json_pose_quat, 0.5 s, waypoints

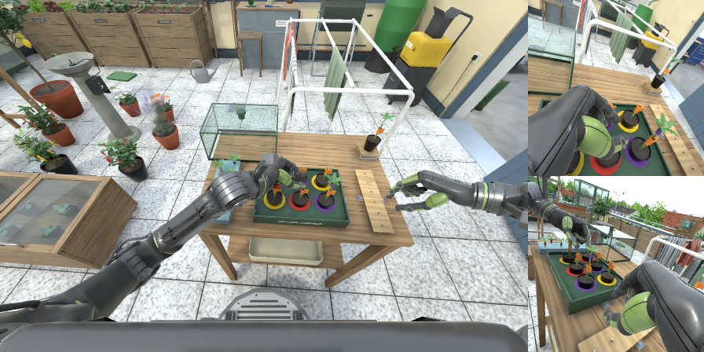R 353 -347 121, 2 57 -82, 75 53 39, 10, tips 15 29 124, 15 65 125, 6 43 74, -10 40 66, -21 39 59. L 417 -107 128, -1 -83 -55, -100 -1 3, 9, tips 15 -30 124, 15 -64 125, 6 -44 74, -9 -40 65, -22 -39 59. Base. Head 0 52. Camera 97 -3 549, 62 0 -78, 0 -100 0
{"right": {"position": [0.353, -0.347, 0.121], "rotation": [0.115, -0.398, -0.867, -0.275], "gripper": 0.010, "thumb": [0.015, 0.029, 0.124], "index": [0.015, 0.065, 0.125], "middle": [0.006, 0.043, 0.074], "ring": [-0.010, 0.040, 0.066], "little": [-0.021, 0.039, 0.059]}, "left": {"position": [0.417, -0.107, 0.128], "rotation": [0.344, 0.630, -0.615, 0.326], "gripper": 0.009, "thumb": [0.015, -0.030, 0.124], "index": [0.015, -0.064, 0.125], "middle": [0.006, -0.044, 0.074], "ring": [-0.009, -0.040, 0.065], "little": [-0.022, -0.039, 0.059]}, "base": [0.000, 0.000, 0.000], "head": [-0.001, 0.899]}

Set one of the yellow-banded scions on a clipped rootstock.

{"right": {"gripper": 0.009, "index": [0.015, 0.064, 0.125]}, "left": {"position": [0.490, 0.074, 0.119], "rotation": [0.335, 0.628, -0.621, 0.328], "thumb": [0.015, -0.029, 0.124], "middle": [0.006, -0.043, 0.074], "ring": [-0.009, -0.040, 0.066], "little": [-0.021, -0.039, 0.059]}, "head": [0.000, 0.898]}
